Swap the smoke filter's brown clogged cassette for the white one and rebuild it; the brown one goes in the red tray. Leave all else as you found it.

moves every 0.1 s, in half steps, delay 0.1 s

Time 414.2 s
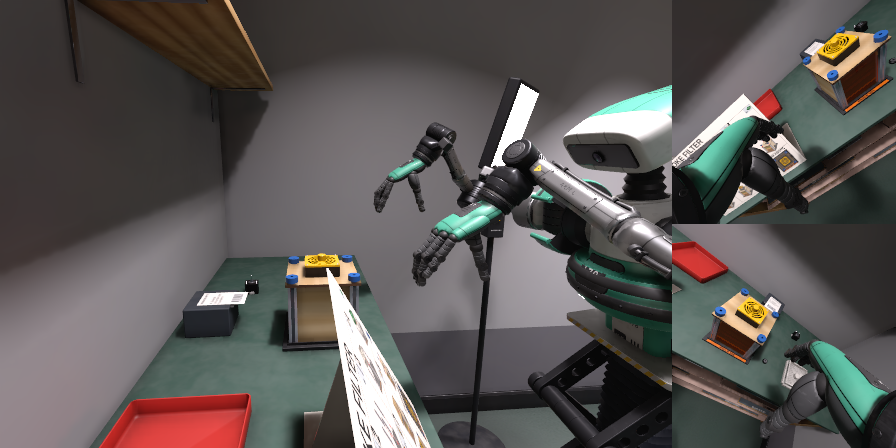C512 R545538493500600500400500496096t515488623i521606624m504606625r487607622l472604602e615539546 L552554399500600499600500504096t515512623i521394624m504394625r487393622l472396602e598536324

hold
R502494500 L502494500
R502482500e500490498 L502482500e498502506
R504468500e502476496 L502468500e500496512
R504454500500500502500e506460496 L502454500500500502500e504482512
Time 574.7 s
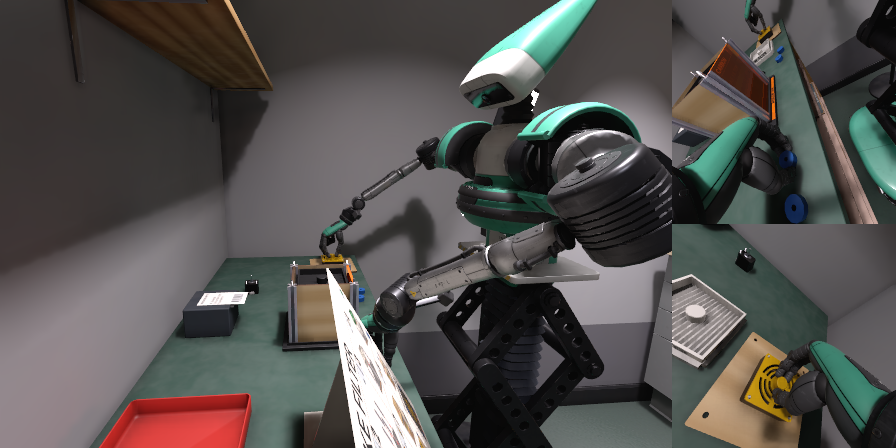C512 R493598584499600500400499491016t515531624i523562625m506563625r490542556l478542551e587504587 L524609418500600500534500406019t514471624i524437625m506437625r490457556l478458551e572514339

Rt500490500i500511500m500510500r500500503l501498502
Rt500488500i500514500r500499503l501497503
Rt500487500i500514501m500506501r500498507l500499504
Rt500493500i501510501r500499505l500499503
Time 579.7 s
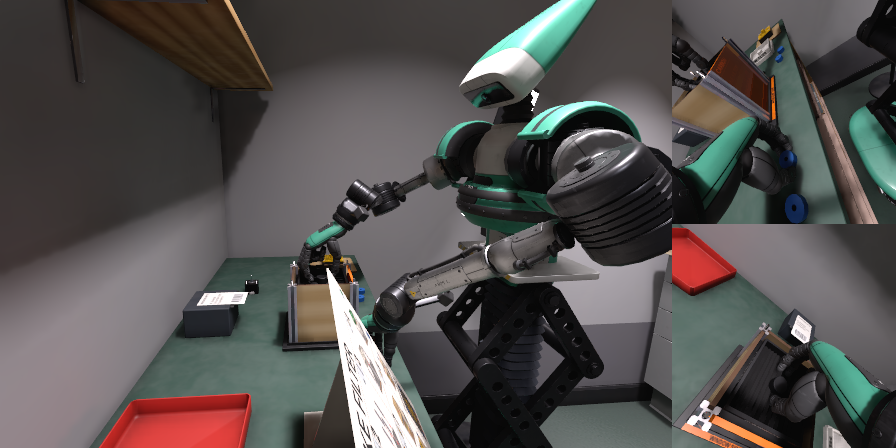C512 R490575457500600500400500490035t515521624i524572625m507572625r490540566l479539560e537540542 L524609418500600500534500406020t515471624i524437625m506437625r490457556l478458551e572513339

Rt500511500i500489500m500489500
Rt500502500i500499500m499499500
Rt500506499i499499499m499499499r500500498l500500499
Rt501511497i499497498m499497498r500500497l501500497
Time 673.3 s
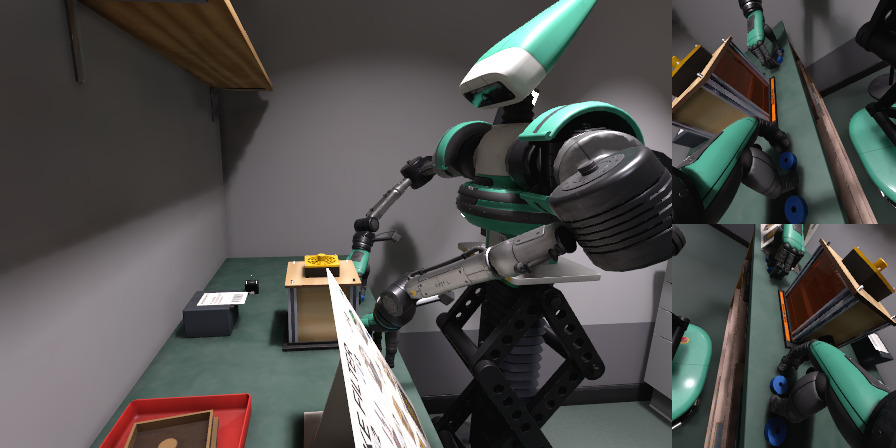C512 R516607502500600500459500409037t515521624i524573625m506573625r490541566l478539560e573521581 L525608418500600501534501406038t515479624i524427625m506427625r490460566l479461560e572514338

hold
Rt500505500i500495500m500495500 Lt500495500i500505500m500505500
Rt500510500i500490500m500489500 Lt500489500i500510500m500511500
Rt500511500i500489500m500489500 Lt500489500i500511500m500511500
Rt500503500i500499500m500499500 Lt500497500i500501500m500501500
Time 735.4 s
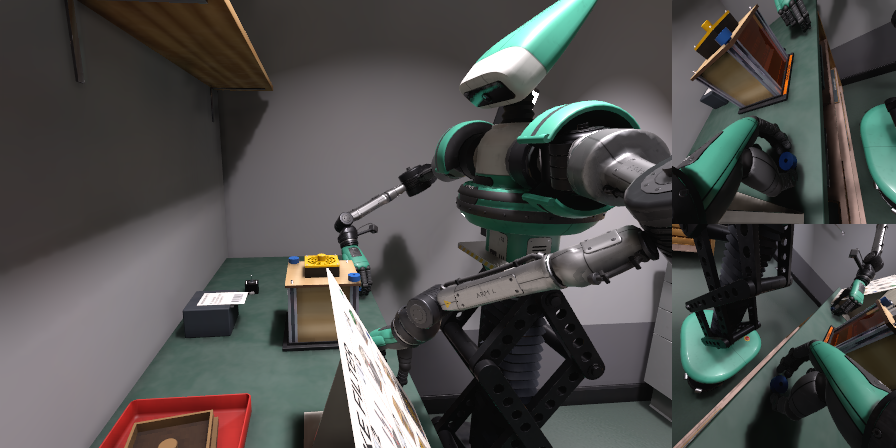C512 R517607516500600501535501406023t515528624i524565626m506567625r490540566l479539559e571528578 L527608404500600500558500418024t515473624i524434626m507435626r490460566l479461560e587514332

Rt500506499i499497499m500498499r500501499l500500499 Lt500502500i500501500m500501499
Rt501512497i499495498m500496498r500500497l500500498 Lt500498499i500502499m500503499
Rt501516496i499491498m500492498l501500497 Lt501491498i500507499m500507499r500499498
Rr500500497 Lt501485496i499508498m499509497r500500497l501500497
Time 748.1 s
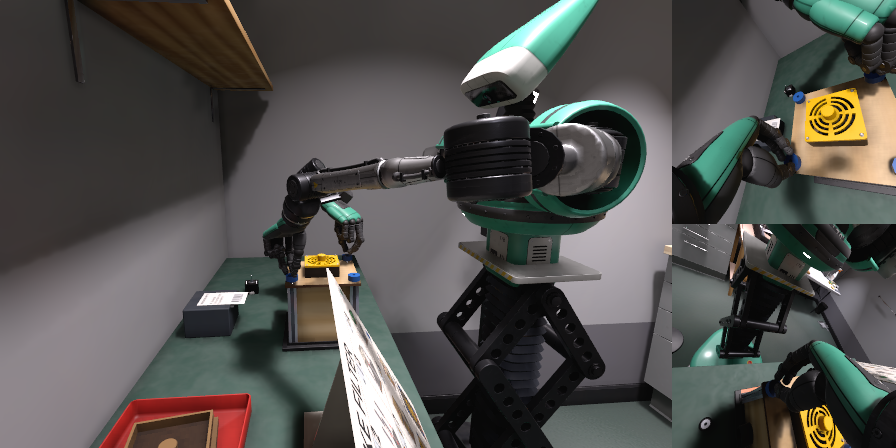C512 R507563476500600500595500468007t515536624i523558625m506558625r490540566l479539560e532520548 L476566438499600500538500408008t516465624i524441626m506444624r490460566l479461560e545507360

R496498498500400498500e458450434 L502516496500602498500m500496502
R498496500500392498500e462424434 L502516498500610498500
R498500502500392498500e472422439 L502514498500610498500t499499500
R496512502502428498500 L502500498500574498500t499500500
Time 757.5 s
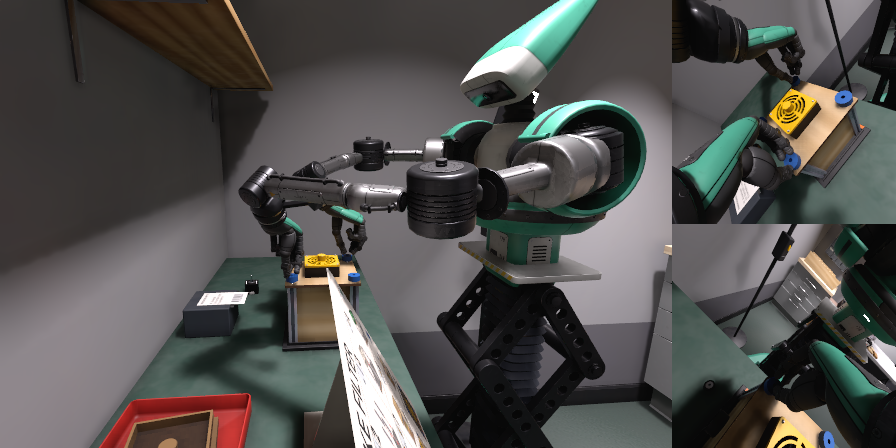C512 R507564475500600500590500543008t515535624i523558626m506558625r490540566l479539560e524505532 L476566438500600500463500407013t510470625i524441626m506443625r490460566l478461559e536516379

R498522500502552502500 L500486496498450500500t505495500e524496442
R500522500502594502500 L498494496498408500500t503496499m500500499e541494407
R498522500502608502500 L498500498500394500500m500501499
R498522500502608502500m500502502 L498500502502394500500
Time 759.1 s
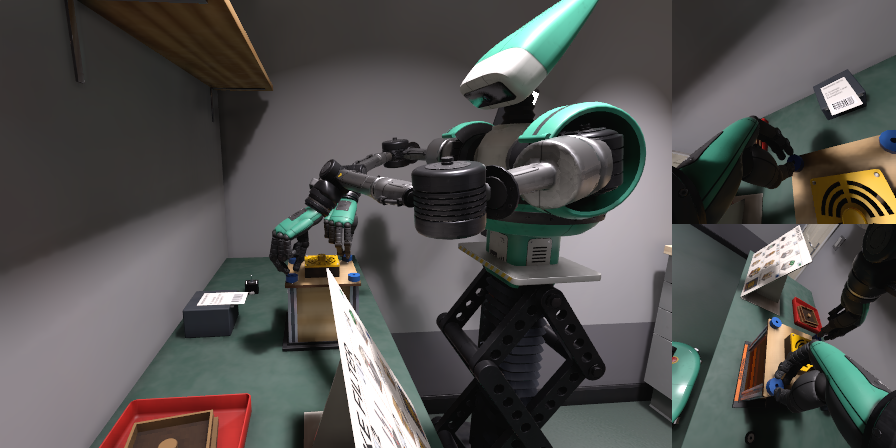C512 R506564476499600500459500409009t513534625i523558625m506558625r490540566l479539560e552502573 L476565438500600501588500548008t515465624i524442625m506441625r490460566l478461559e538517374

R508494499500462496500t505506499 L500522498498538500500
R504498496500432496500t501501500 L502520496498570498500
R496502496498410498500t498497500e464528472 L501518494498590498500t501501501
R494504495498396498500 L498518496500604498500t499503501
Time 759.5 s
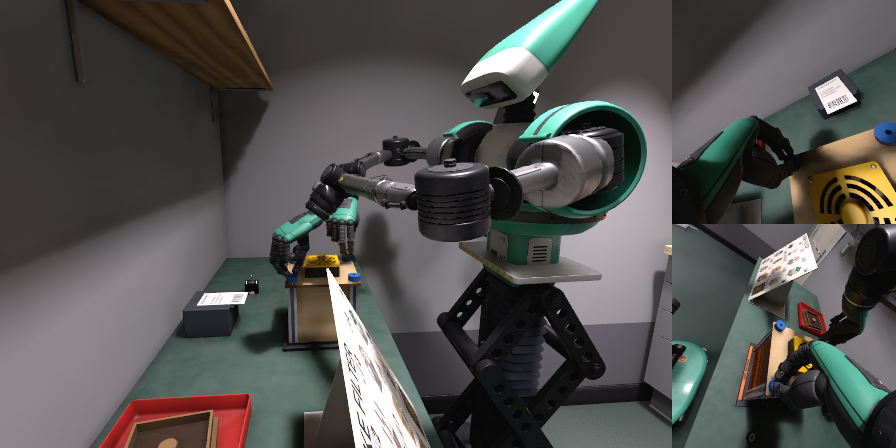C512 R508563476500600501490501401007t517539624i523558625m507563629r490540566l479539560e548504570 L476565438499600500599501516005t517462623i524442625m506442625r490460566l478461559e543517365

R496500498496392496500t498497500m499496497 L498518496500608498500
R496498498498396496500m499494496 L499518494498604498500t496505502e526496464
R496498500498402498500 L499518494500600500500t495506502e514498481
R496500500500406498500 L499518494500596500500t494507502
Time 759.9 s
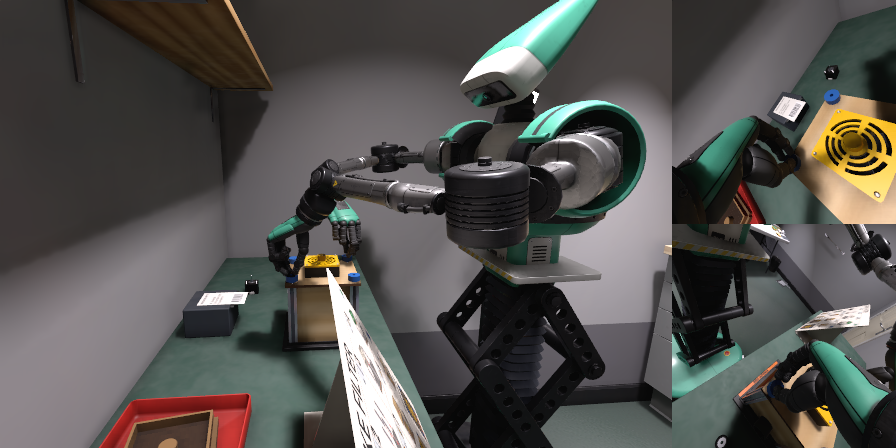C512 R507563476500600500560500420008t515536624i523558625m506560626r490540566l479539560e536508558 L476566438500600500584499445003t519461623i524442625m506443624r490460566l478461559e548515358

R496500500500406498500e451496427 L499518494500594500500t493508502m500498501
R494500497500404498500e453484421 L499518494500596500500t493509502m500498501
R494498499500400500500 L497518492500602500500t493510502m500498501
R494498499502396500500e467488425 L497518494500606500500t492511502m500498501
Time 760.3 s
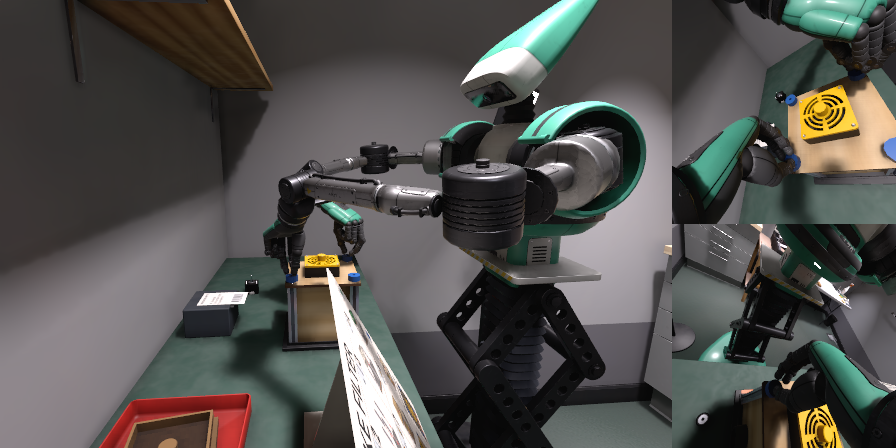C512 R507563476500600499597499477008t515535624i523558625m506559626r490540566l479539560e527507543 L476566438500600499530499405004t517461623i524442625m506442625r490460566l478461559e544518364

R496500500502390500500e473480429 L497518494500612500500m500499502
R494506497502408500500 L497510494500594498500t492512502
R494522499502450500500 L496496496500552498500t493512502
R496526500502504500500 L498488496500498498500t497507501
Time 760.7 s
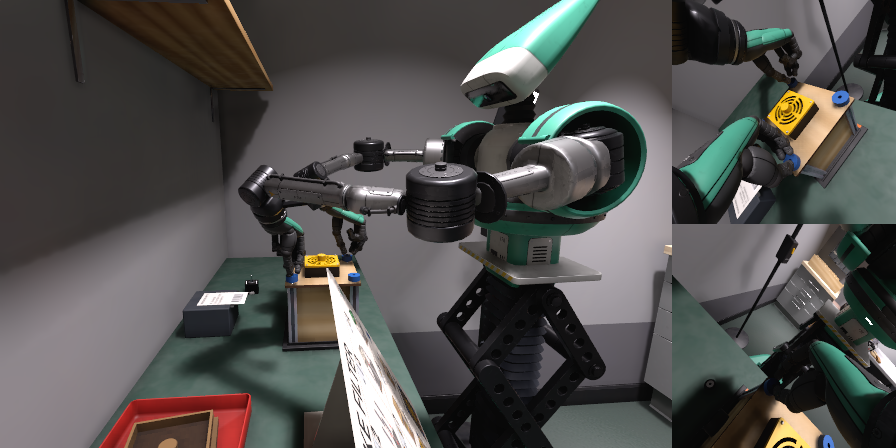C512 R507564475500600500590500544008t515536624i523558625m506559626r490540566l479539560e523505532 L476565438500600499463499407013t511469625i524442625m506441626r490460566l478461559e536518380

R500524500502562502500t500499501e509510529 L498490498500440500500t504496499
R502522502502600500500m500497499e519512554 L498496500500402500500t505493499m500501499
R502524502502612500500t499497502e526514567 L500498500502390500500t504494499
R502524504502610498500m500497498e533514574 L500498502502392502500m500501499
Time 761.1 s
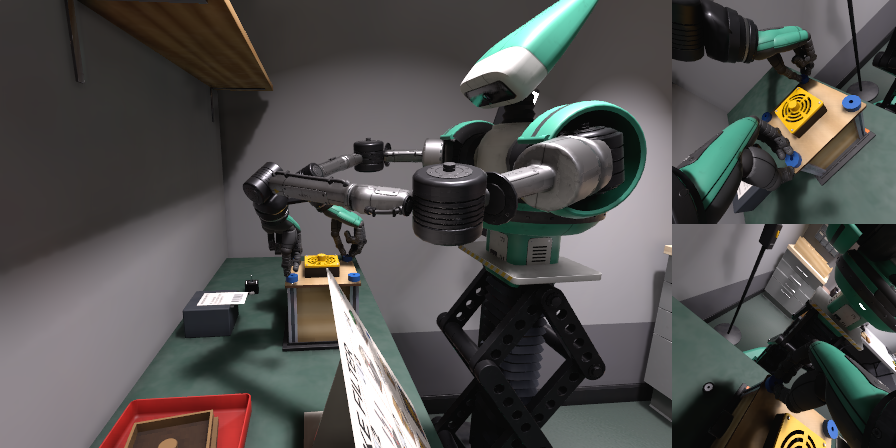C512 R507564475499600500600501499008t515536624i524559626m506559626r490540566l479539560e527506541 L476564437501600499508499400011t513467625i524442625m506441626r490460566l478461559e543518364

R501524506500604498500m500499499e541512578 L498498504502400502500
R501526506500598496500t502498501e543512572 L498498504502406500500t501499500
R503526506500598496500m500501501e549508573 L500500504502406500500e511514489
R504526504500600496500t505498501e555502572 L498498502500402500500e501532506
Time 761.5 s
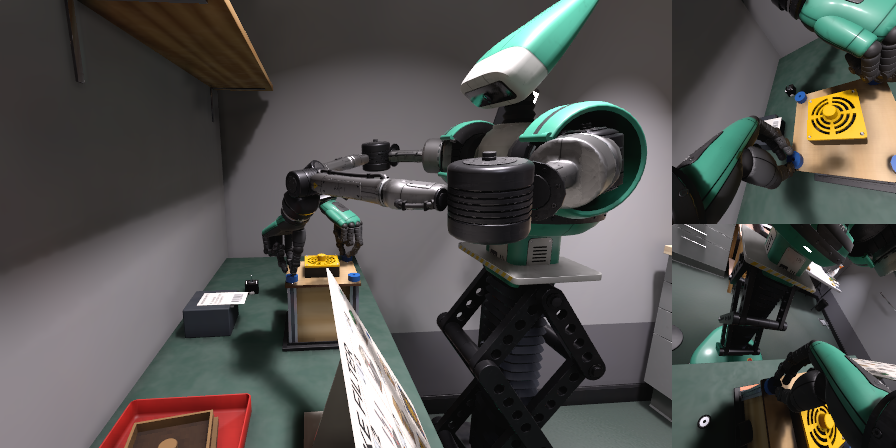C512 R506564475499600501574501433007t511535624i523558625m506558625r490540566l479539560e535505556 L476564437501600499571499430009t515465624i524442625m506442626r490460566l478461559e548515357

R504528504500604498500t506498501e562502570 L498502500500396500500
R504528504500612498500t508498501e562496562 L496498502500390500500
R506528505498610498500t509499501e557490552 L496500504500392500500
R508528505496598498500 L498502502498404500500
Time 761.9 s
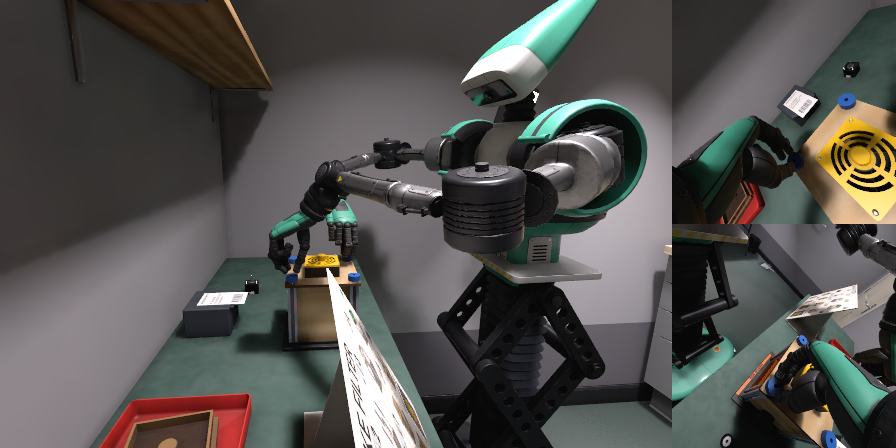C512 R506564475498600502508502400008t511535624i523558625m506558626r490540566l479539560e547502569 L476563437500600501600500498008t515465624i524442625m506442626r490460566l478461559e544518365

R508526503496586498500t510499502 L498502500496414500500
R508514501496560496500t511499502m500499499 L498512500498440498500
R508500499t512498502 L498528500498472498500
R506498499498484496500 L498526498498516498500
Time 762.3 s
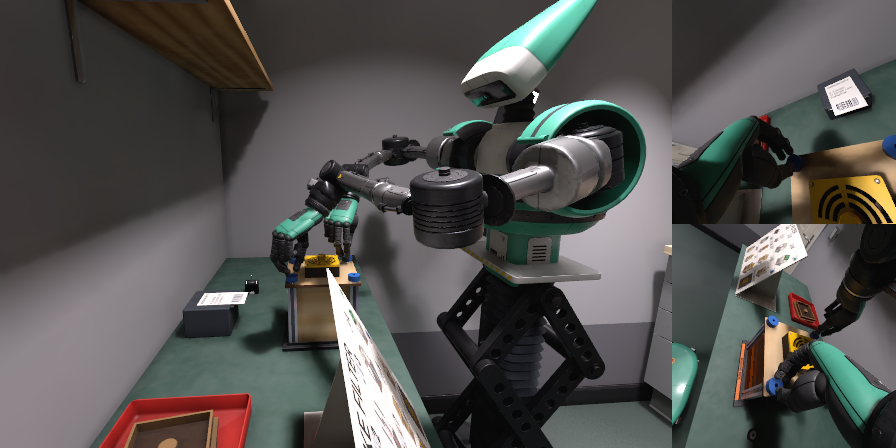C512 R506564476500600501459501409008t514536625i523558625m506560626r490540566l479539560e552501572 L476565438500600501588500547008t515465624i524442625m506442625r490460566l478461559e539521374

R504498498498444498500m500497499 L500520498498556498500
R502498498496420498500t496501499 L500520496498582500500e530496439
R496498498496404498500t493501499 L500520496498598500500e537492433
R494500497496392498500e444526450 L501520494498608498500e538494439
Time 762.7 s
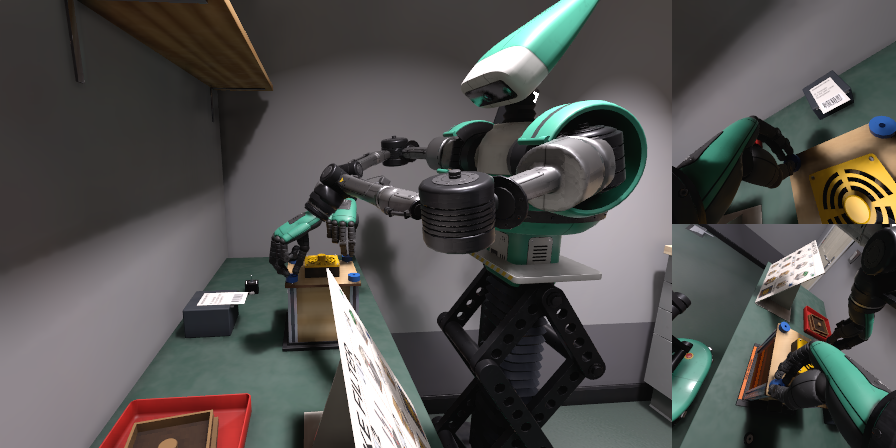C512 R508563476500600501498501400008t520535625i523558625m506558625r490540566l479539560e547503568 L476565438499600501600501508005t517462624i524442625m506443625r490460566l478461559e544519364

R494498495498392498500m500501500 L499518494498608498500t497504501e533496453
R496500498498400496500 L499518494500602500500t496505501m500498501e521500472
R496498500500404498500 L499518494500598500500t495505501m500497501
R496498500500404498500 L499518494500596500500t494506502
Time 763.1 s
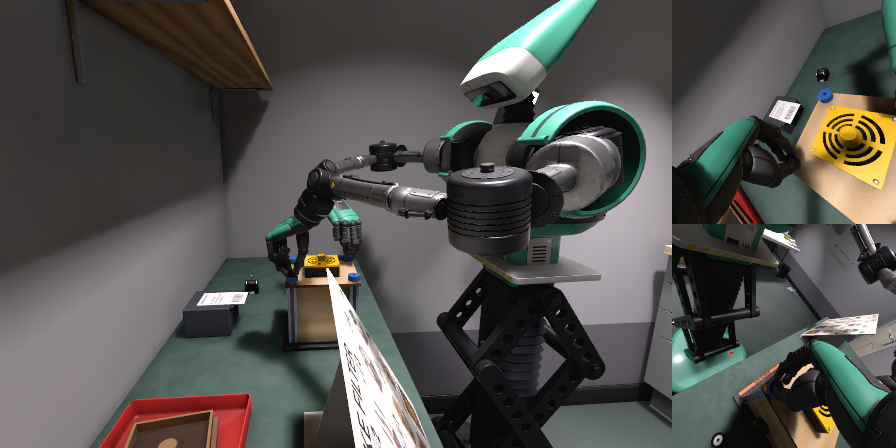C512 R507563476500600500567500426008t516535625i523558625m506559625r490540566l479539560e535507556 L476566438500600500578500438004t519461623i524442625m506443624r490460566l478461559e548518358

R496500500500402498500e451492421 L497518494500598500500t493507502
R494500497500398498500 L497518494500604500500t493508502m501497502
R494498497500392500500e462484418 L497518494500610500500t492509502
R494500499502388500500e469476423 L497518494500614498500t492509502
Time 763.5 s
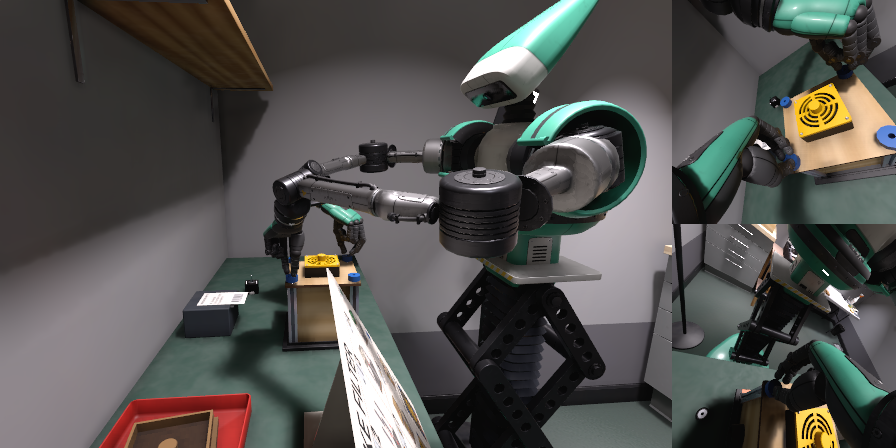C512 R507563476500600499599500489008t516535625i523558625m506559625r490540566l479539560e526506540 L476566438500600499518499402005t517461623i524442625m506442625r490460566l478461559e543520367

R494500499502396500500e478460434 L498518496500606498500t492510502m500498502
R494500499502436500500e490464461 L498518496502566498500t493510502
Lt494510502
R496498500502496500500 Lt495510502
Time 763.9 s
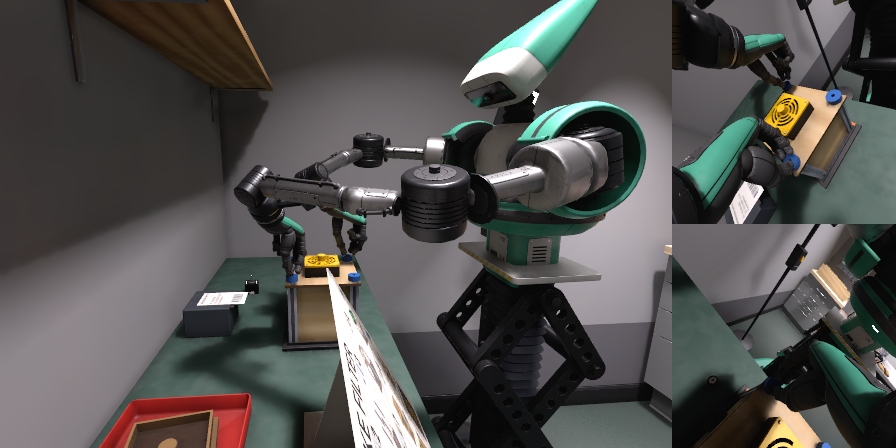C512 R507563475500600500589501546008t516535625i523558625m506559625r490540566l479539560e523500531 L476565438500600500460500408007t514463624i524442625m507441625r490460566l478461559e536519380

hold
Lt497511502
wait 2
R494502497 Lt498511502
R492504497 L494518495500502500500t498512502
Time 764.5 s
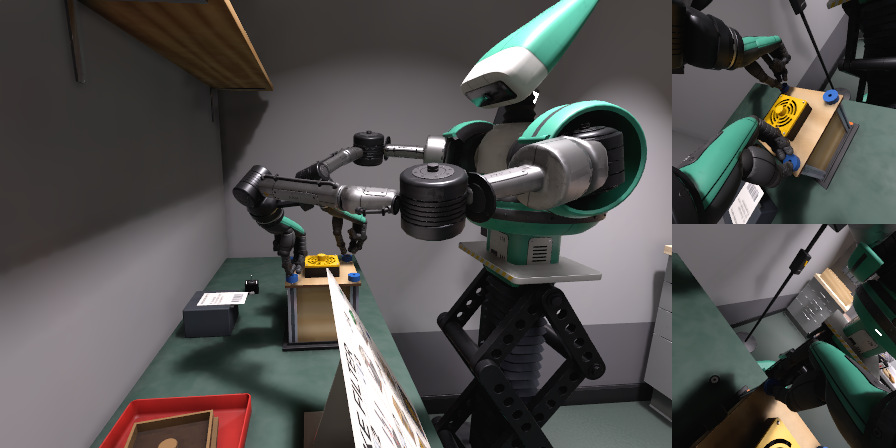C512 R507563476500600500589500546008t516535625i523558625m506559625r490540566l479539560e523500531 L476565438500600500460500408007t513463624i524442625m507441625r490460566l478461559e536519380

Lt499512502
Lm499498501
Lt499512503
Lt501501501
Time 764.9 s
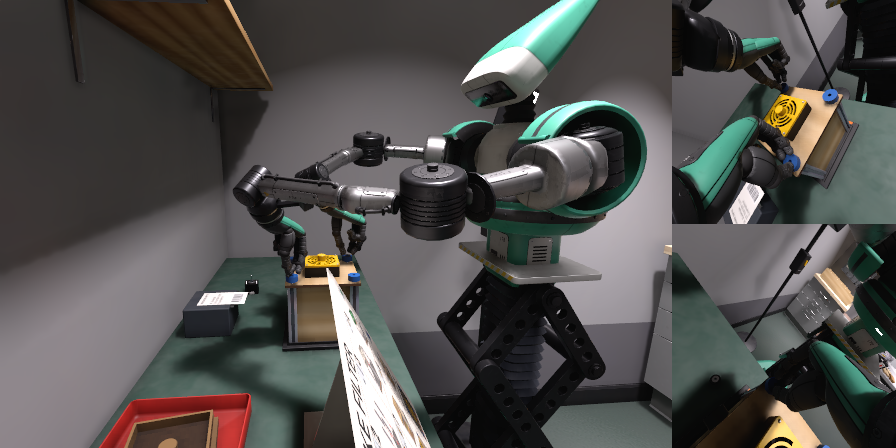C512 R507563475500600500589500546008t516535625i523558625m506559625r490540566l479539560e523500531 L476566438499600500459500409015t512472626i524442625m506442624r490460566l478461559e536519381

Lt502493499
Lt502491498
R496504500 L498512496t502493498m501497503
R496516500 L496500496t502493498
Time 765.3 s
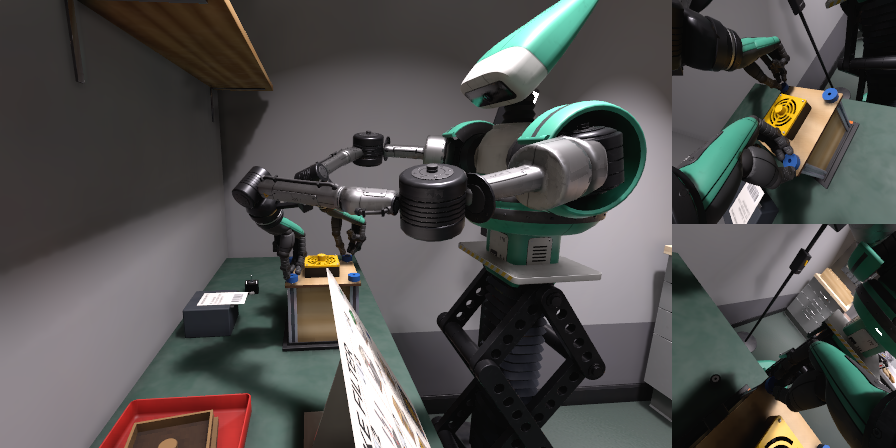C512 R507563475500600500589500546008t516535625i523558625m506559625r490540566l479539560e523500531 L476566438499600501459500409013t514469625i524441625m506442624r490460566l478461559e536519380

R498528500500508500500 L498488496498492498500t502494498m501497503
R498524498500546500500 L498488498498454498500t501497499i500501500
R498524498500588502500e512514543 L498492500500412500500t500501500m500501500
R498524498500610502500t499501499i500502501e520512562 L496498498500392500500m500502499
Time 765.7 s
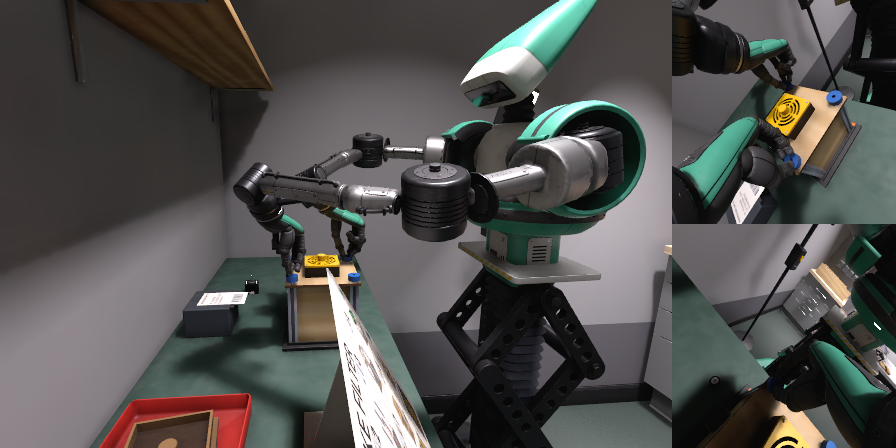C512 R507565476500600501596500526008t515534625i523557624m506558624r490540566l479539560e524502535 L476564438500600499480499402008t516463623i524442625m507439627r490460566l478461559e540519371

R498524498500612502500m500501501e531512577 L496500498502390500500
R498524498500606502500t499502499i501503502m501502502e538512582 L496498500504396500500m500501499
R498524500500600502500i501504502e539508574 L498500502502402500500
R498526500500600502500t499502500m501504503e547506577 L500502502502402500500e516506481
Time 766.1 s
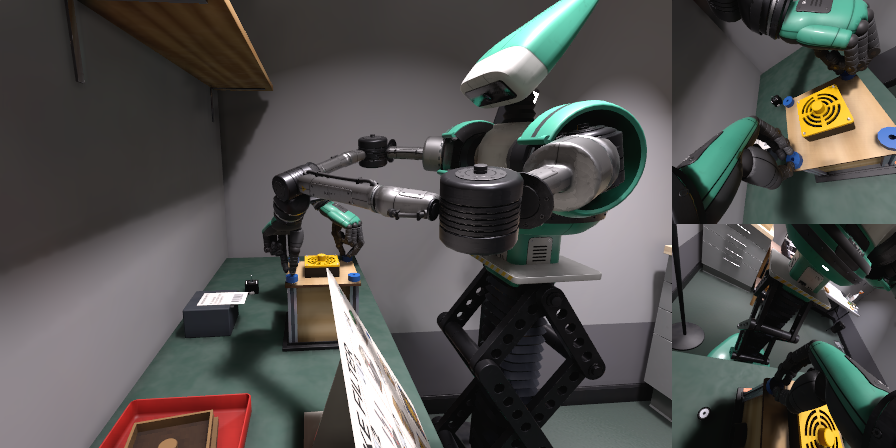C512 R507565475500600501588500452006t515534624i523554624m506555624r490540566l479539560e531502550 L476564437501600499554499416008t515465624i524442625m507442626r490460566l478461559e547517358

R498526500500602502500t500503500i501507503e555500576 L496500502502398502500e506530503
R498526502500604502500i501508503m500506503e558498570 L496504500500396500500
R498526502502606500500t500504499i501510503m500507503e558492564 L494500501500394500500
R500528502502604500500t501505499i501511504m500508504e553488551 L494500501500396500500
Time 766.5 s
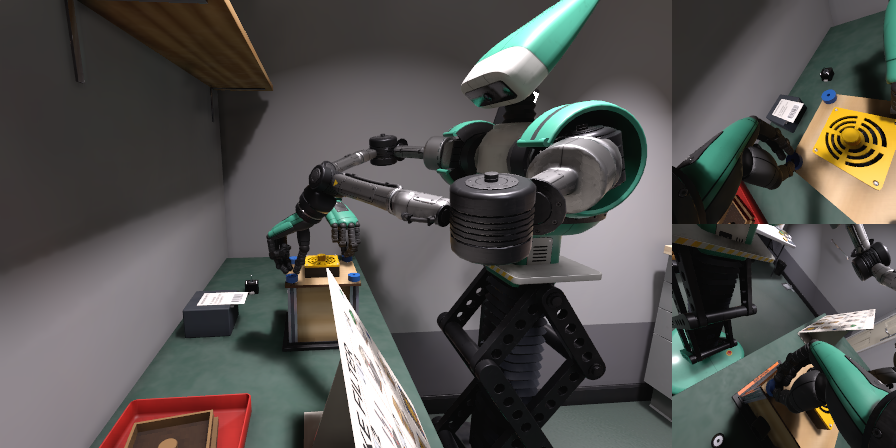C512 R506564475500600500533500406006t514533625i523553624m506555624r490540566l479539560e543499565 L476564437500600500596500473008t515465624i524442625m507442626r490460566l478461559e546520361

R500528502502594500500i501512504e543490536 L496504500498406500500
R500526502502584500500i502513504m501509504e530486523 L496498500498418498500
R500524500500572498500t503505499i502514504m501509504e520500518 L496508500498430498500
R502510500500544498500t503506499i502515504m501510504e513508511 L496520500498456498500
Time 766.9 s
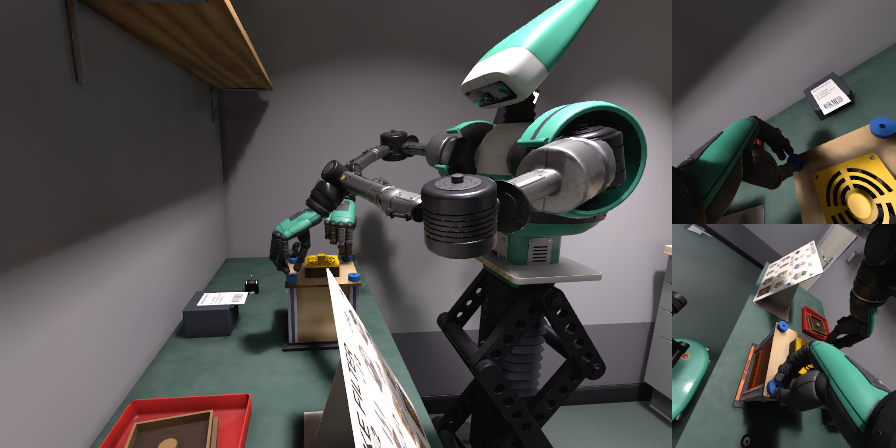C512 R506564475499600500469500405006t513534625i523553624m506556624r490540566l479539560e551497571 L476563438499600501593500536008t515465624i524442625m507442626r490460566l478461559e540522373

R502498500500510498500i503516504 L498530498498490498500
R500498496502466498500t503505499i503515504m501509504 L498524496498532498500
R499500494502434498500t501501500i501503501e479520486 L501520494498566498500t500500501e510504477
R498502496500414498500t499497500i499492498m500504501e470540479 L499520494498586498500e532498439
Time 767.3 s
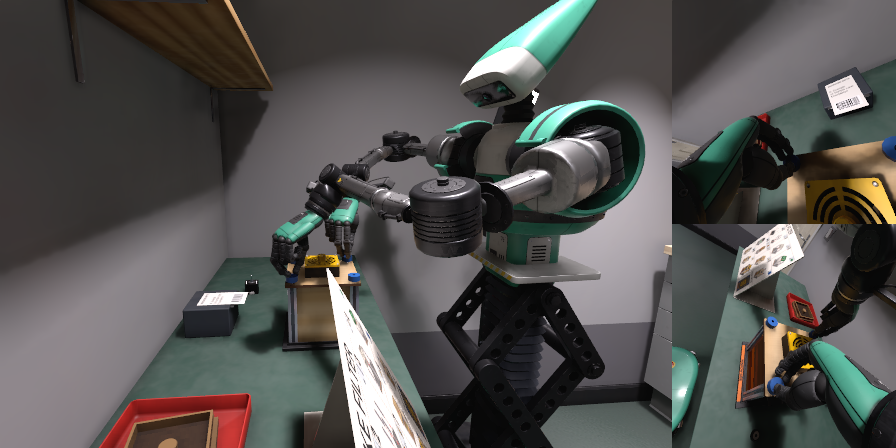C512 R507563476500600500473500404012t516539624i525569628m507564628r490540566l479539560e549499570 L476566438499600501594501534007t516464623i524442625m506443625r490460566l478461559e541523370

R496500498498400496500i498490497m500496498 L499520494500600498500t498501501m500498501
R494498499496392496500i499493498m499493497 L499520494500608498500t497502501
R494498497496392498500 L499520494500608500500t496503501m500498501
R496500498498396498500 L499520492500604500500t495504501m500497501
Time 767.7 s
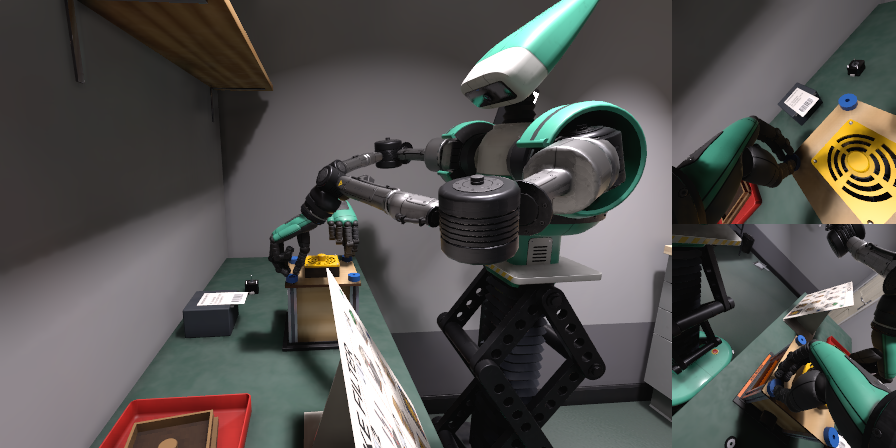C512 R507563476500600500542500409009t515536624i524559626m506561626r490540566l479539560e539505561 L476566438501600500593500464005t518462624i524442625m506443625r490460566l478461559e548521359

R496500500500400498500e445504426 L497520492500600500500
R494500499500404498500m500499500 L497520494500598500500t494506501
R494500499502402498500e455488421 L495520493500600500500
R494500499502396498500 L497520494500606500500t493507501
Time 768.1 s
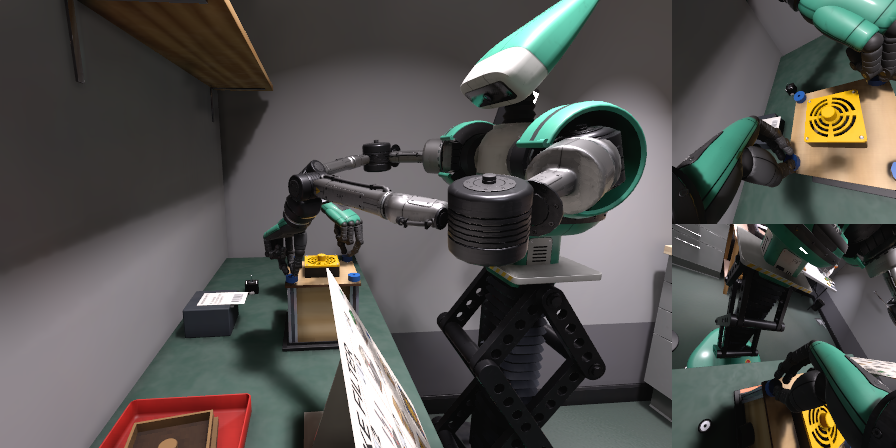C512 R507564475500600499591500459008t515536624i524558626m506559626r490540566l479539560e529506546 L476566438500600499547499412005t517462624i524442625m506442625r490460566l478461559e546522362

R494498499502390500500e467482423 L497520494502610500500t493507502m500498502
R494500499502386500500e475470427 L496520496502614500500t493508502
R494508499502410500500e483470444 L496510496500592500500t493508502
R494522499502454498500e491488467 L496496496500548498500t493509502
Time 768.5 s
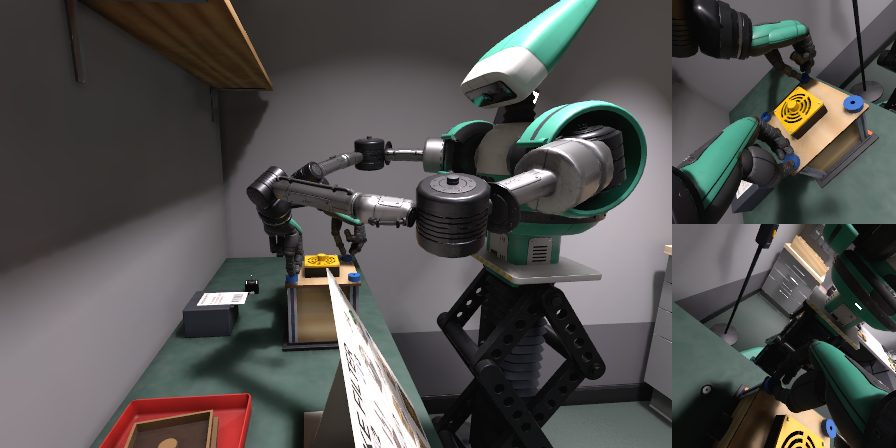C512 R507564475500600499593501536007t515536624i524558626m506558626r490540566l479539560e524501532 L476566438499600500471500404006t516462624i524442625m506441625r490460566l478461559e537520379

R496528502502512500500 L496490498500490498500
R496524502502568502500 L496490500500434500500t503498499
R496524500502602504500e517518556 L496496498500400500500t505495499m500501499e545508404
R496526500502612502500i500502501e527520573 L496498500502390500500m500502499
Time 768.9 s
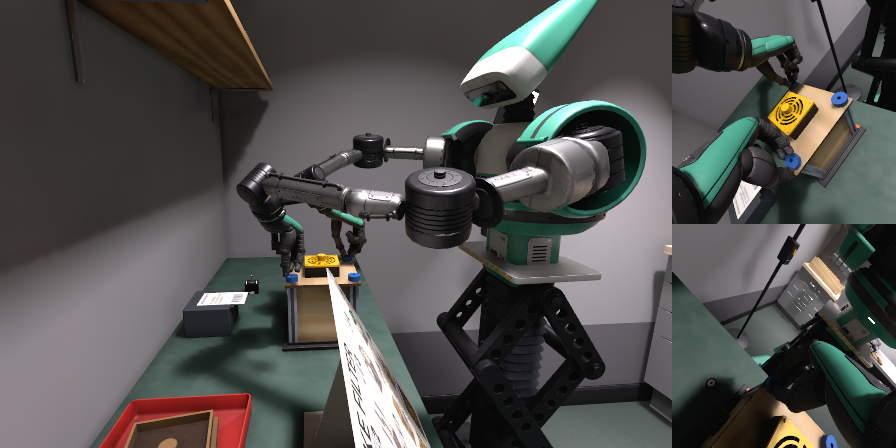C512 R507565475501600500599499517006t515535624i524557625m506557625r490540566l479539560e525502537 L476564437500600499490499400013t512468625i524442625m506440627r490460566l478461559e541521369

R496526502502610502500m501503501 L498500500502392500500
R496524502502604502500t500501500 L498500502502398500500
R498526502502602502500i500505502m501505502 L498500502502402500500e523510474
R498526502502604502500 L498500502502400500500e512534497
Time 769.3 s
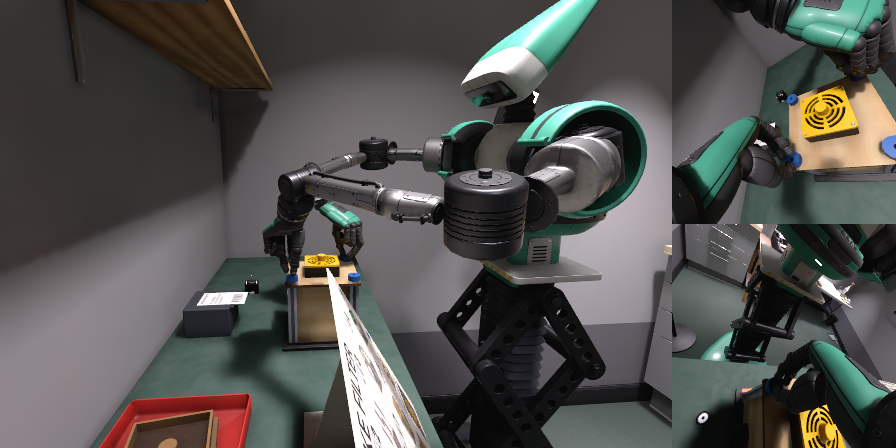C512 R507565475501600501583500445007t515534624i523555624m507556624r490540566l479539560e533504553 L476564437500600499561499421009t515465625i524442625m506442626r490460566l478461559e548520358

R498526504502608502500i501507503 L496500502500394500500
R500526504502612502500t501503500i501508503m500506503e565492575 L494500501500390500500
R500526504502612500500i501509503e559484558 L494500501500390500500
R500528504502602500500t502504499i502510503 L496502500498398500500
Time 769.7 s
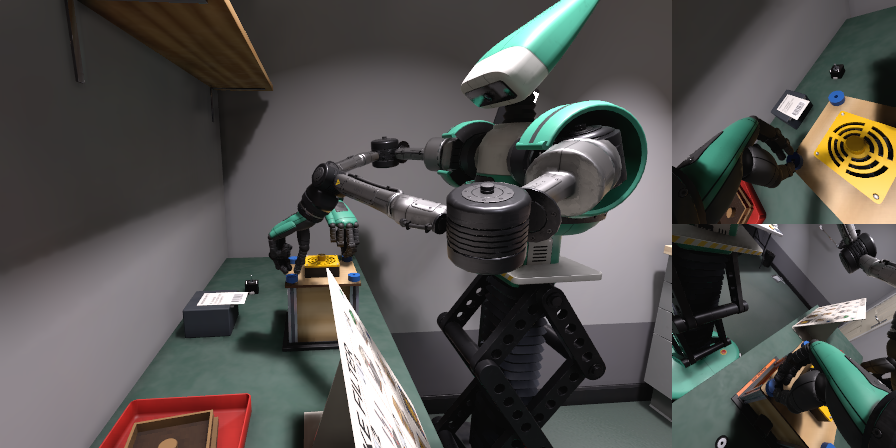C512 R506564475500600500521500402007t513533625i523553624m506556624r490540566l479539560e545501567 L476564437500600501599500485009t515465625i524442625m506442626r490460566l478461559e546525363

R502528504502590500500t503505499i502512504m500507503 L496498500498410500500
R504526502500580500500 L498508500498422498500
R504512502500552498500t504505499i503513504m500507504 L496518500498448498500
R504500500t505505499i503514504m500507504 L496528500496482498500
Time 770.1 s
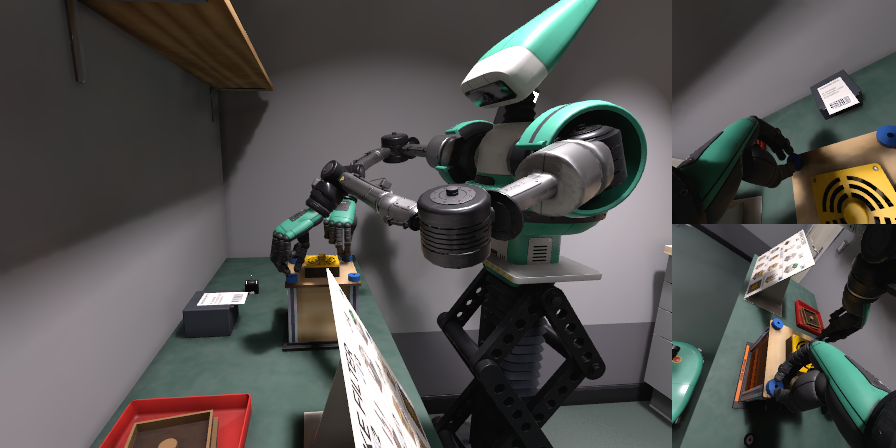C512 R506564475499600499462499408007t513534625i522554624m506558624r490540566l479539560e551499572 L476564438499600501590500544009t515465625i524442625m506442626r490460566l478461559e540527375

R502498498502476496500t504505499i503514504 L498524498498526498500
R502500496500440498500t502503499i500499499 L500520496498560498500
R498500496498418498500t499498500i499492498m501503501e472530481 L501520494498580498500e530494437
R496502498498404496500t498497501i498492498 L499520494498598498500e535490433
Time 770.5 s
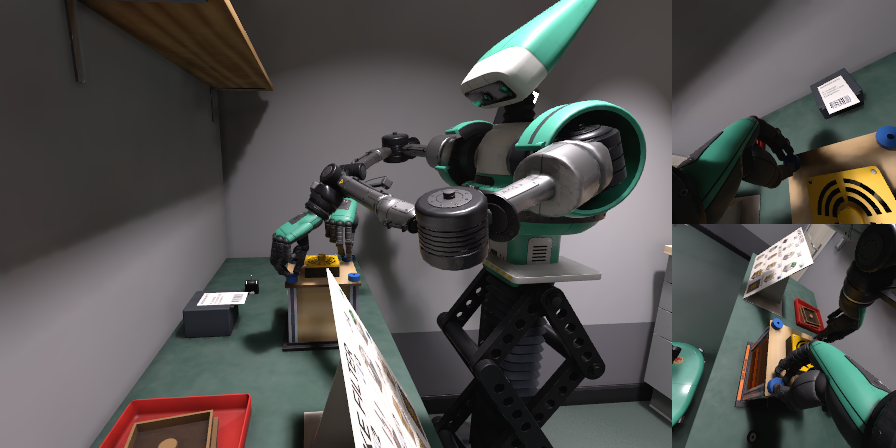C512 R507564476500600500484500401010t517539624i525565627m506562627r490540566l479539560e548501570 L476565438500600501597500522008t516464624i524442625m506442625r490460566l478461559e544526368

R496500498498392496500i499495499m500497499 L499520494498608498500t499500500m500499500e538490437
R494498497498392498500m500496498e440520438 L499520494500608500500e530492455
R494498497498396498500m500496498 L497520494502604500500m500498500
R496500498498398498500 L497520494502602500500t498501500m500498501
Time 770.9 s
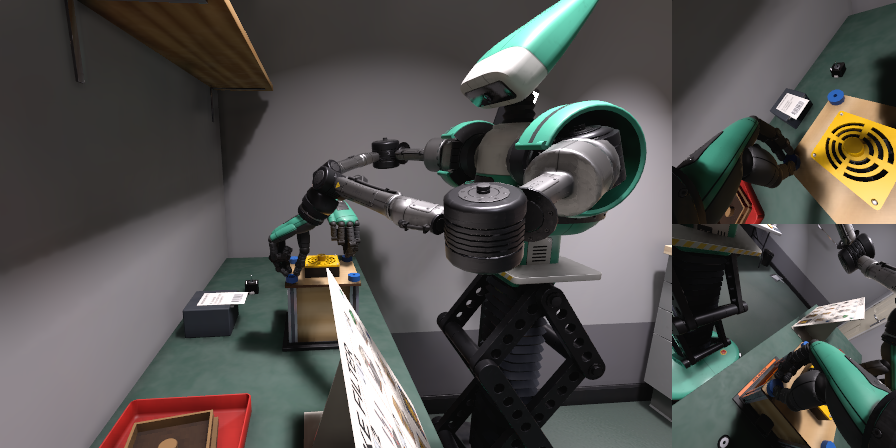C512 R507564476500600500555500417009t515535625i524558626m507560626r490540566l479539560e537506558 L476566438500600500587500450007t517464624i524442625m506442625r490460566l478461559e549523359

R496500500500400498500e449502425 L497520494500602500500
R494500499502398498500e452488417 L496520496500604500500
R494500499502394498500 L496520496500606500500t496503501
R494498499500390498500e465486420 L496520496502610498500m501499501
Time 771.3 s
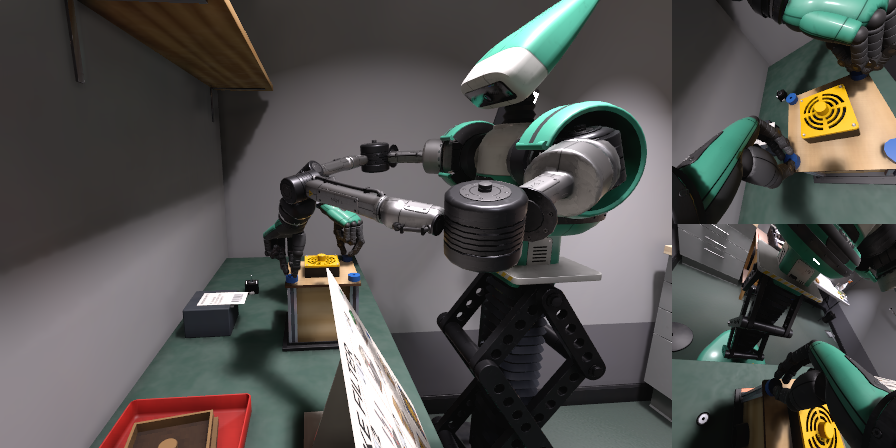C512 R507564475500600500597500475008t515535625i524558626m507559625r490540566l479539560e527506542 L476566438500600499531499405007t517463624i524441625m506442625r490460566l478461559e545523365

R496500500502388498500 L498520496502614498500t495503501
R494506499502406500500 L498512498500596498500t495504501
R494520499502450500500 L498496498500554498500m500499502
R496526502502506500500 L498488498500498500500t496505501
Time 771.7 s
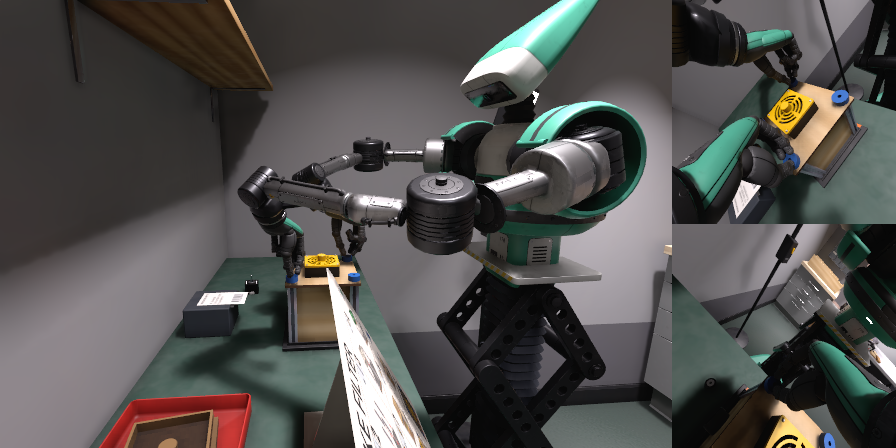C512 R507565475501600500589500546008t515535625i524558625m507559625r490540566l479539560e523505532 L476566438500600499461499408009t514465624i524441626m507441625r490460566l478461559e536521381

R498524502502562502500 L498488498500440500500t500501500m500499501e528508434
R498526500502600504500i500501500 L498496498500402500500t502499500m500501499e545512406
R496526500502612502500 L496500500502390500500
R496526500502610502500t500501499i500503501m499501501 L496500502502392500500
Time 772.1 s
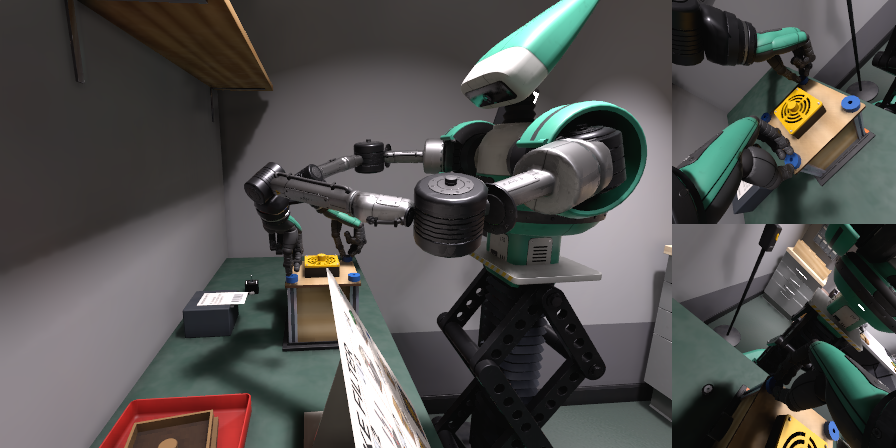C512 R507565475500600501599500489007t516534625i524556624m507557624r490540566l479539560e527507541 L476564437500600498518498402009t514466625i524442625m507441626r490460566l478461559e544523366

R498526502502606502500m499502502e539512576 L498500502502398500500t501499500
R500526502500602502500t499502499i500504502e547504579 L498500502502402500500e520476464
R498526502500600500500m500504502e551504575 L496500502502402500500
R498526502502602500500t500504499i501507503e555504572 L496502500502400500500
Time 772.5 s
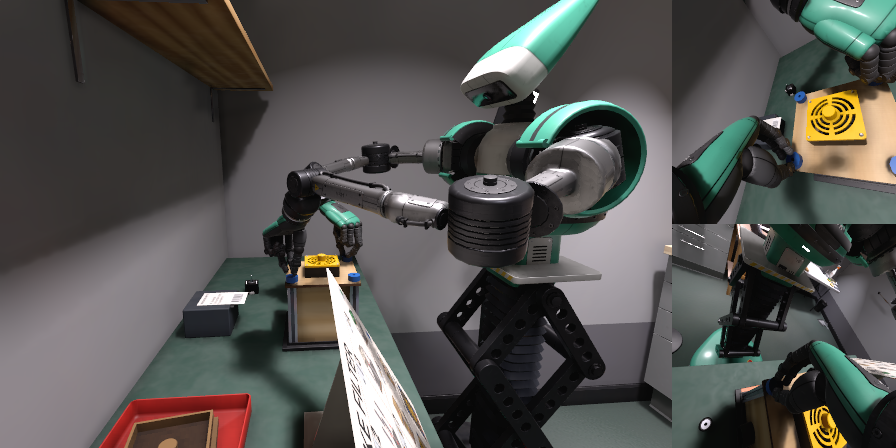C512 R507565475500600500573500432007t514532625i523554624m506555624r490540566l479539560e535507557 L476564437500600499573499431008t515465625i524442625m507441625r490460566l478461559e548519358

R498526502502606500500i502508503m501506503e560498568 L496500502500396500500
R500526502502612500500t501505499i502509503e562488564 L496502502500390500500
R500526502502608500500t502505499i502511504m501507504 L496500502500394500500
R502526502502596500500t502506499i502512504m501508504 L496502502498404500500
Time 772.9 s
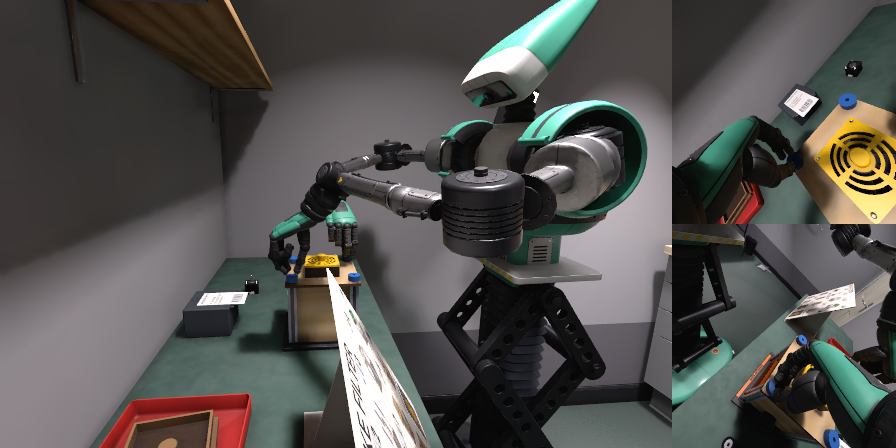C512 R506565475500600500506500400006t513533624i523553623m506555624r490540566l479539560e547504569 L476564437500600501600500500008t515465625i524442625m507441625r490460566l478461559e543520365

R502526502500586500500t503506499i502513504 L496498500498416498500e465500569
R502526500500558498500t503506499i502514504m501508504 L498502500498444498500
R504526498500526498500t503507499m501509504 L498502498498474498500
Rt504506499i503515505
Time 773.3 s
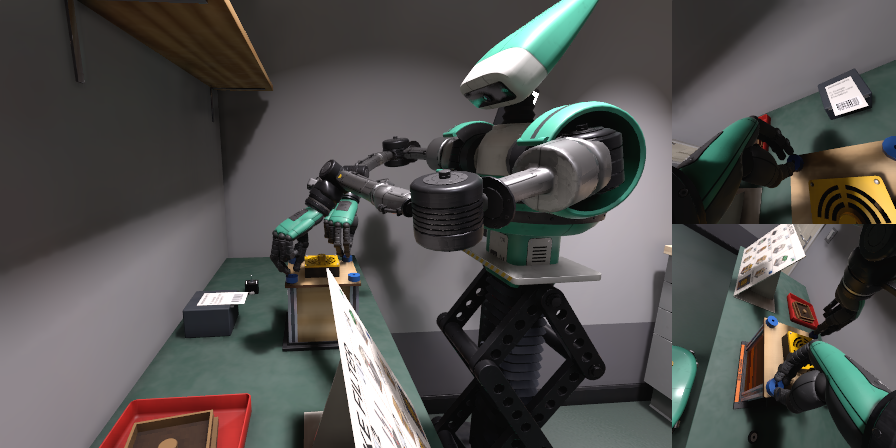C512 R506564476499600499458499409006t513534625i523554624m506556624r490540566l479539560e552502572 L476564438499600501588500548008t515465625i524442625m507441625r490460566l478461559e539521374

Ri503516504m501509504 L496502498
Rt504507498i503517504m501509504
R504514498t505507498i503518504m500509504 L496514498
R502498498502498496500i503519505 L496528498500504500500
